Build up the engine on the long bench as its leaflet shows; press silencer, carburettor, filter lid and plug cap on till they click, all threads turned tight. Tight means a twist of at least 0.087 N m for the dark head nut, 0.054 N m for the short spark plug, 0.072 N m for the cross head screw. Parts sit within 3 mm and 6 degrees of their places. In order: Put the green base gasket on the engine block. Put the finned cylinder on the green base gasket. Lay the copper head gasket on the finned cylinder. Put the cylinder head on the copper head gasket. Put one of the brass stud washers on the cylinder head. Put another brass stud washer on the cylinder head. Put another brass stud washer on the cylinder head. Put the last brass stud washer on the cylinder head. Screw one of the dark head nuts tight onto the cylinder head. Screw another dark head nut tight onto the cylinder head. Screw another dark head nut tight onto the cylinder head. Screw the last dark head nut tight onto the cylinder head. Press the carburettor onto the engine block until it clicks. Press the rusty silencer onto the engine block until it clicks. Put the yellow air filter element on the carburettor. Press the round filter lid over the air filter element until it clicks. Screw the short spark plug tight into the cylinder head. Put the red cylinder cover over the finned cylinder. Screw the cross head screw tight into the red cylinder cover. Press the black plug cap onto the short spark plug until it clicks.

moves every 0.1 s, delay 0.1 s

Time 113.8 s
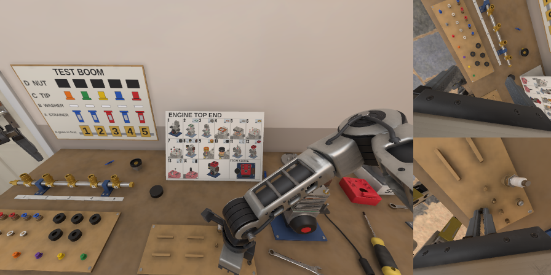C534 R518634294500600500539500592009e577540310 L396561306485596525563490577110e373520229

R501488500
R506477503
R513466507e520474492
R520458511500501500500e528465487
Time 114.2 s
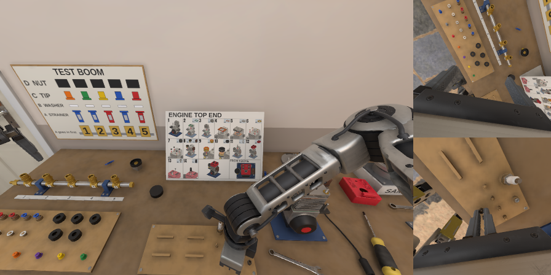C534 R519628295500600500539500592009e580536310 L396561306485596525563490577110e373520229

R526455513500502500500e538468479
R530454516500502500500e540472473
R533456516500503499500
R535457518500503499500
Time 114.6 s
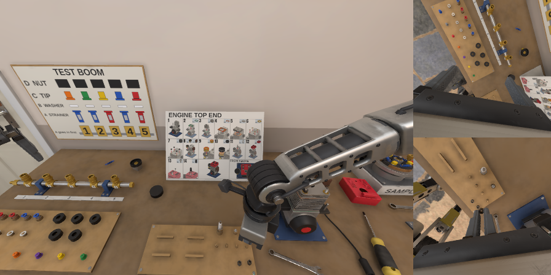C534 R530609300499600500542500591009e595523301 L396561306485596525563490577110e373520229

R537461519499503499500
R539464521499503499500
R541466522500504499500
R544471523500504499500
